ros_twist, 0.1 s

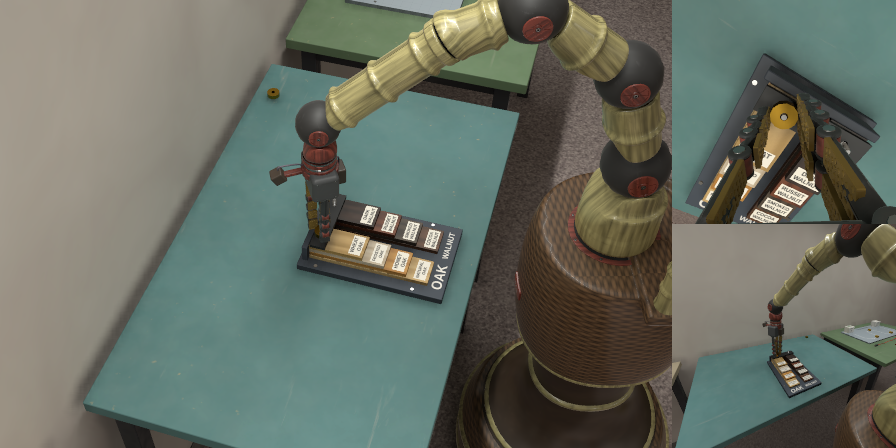R 620 12 87, 0 0 -100, 27 -96 0, 28. Base. Camera 580 1215 1487, 1 -65 -76, -100 0 -1

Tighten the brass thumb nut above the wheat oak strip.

twist: {linear: {x: 0.000, y: 0.000, z: 0.000}, angular: {x: 0.00, y: 0.00, z: 0.00}}
gripper: {position: 0.043}
cmd_vel: {linear: {x: 0.000, y: 0.000}, angular: {z: 0.00}}
